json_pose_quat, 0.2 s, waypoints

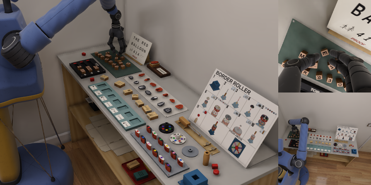R 701 230 47, 0 0 -100, 61 -79 0, 28, tips 0 -26 176, 15 25 178, -15 24 178. Base. Camera 147 -1937 1065, 27 81 -52, 95 -32 0
{"arm": {"position": [0.701, 0.230, 0.047], "rotation": [0.002, 0.946, 0.325, -0.001], "gripper": 0.028, "thumb": [0.000, -0.026, 0.176], "index": [0.015, 0.025, 0.178], "middle": [-0.015, 0.024, 0.178]}, "base": [0.000, 0.000, 0.000]}

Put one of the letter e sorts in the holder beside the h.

{"arm": {"position": [0.701, 0.230, 0.041], "rotation": [0.001, 0.944, 0.329, -0.001], "middle": [-0.015, 0.025, 0.178]}}
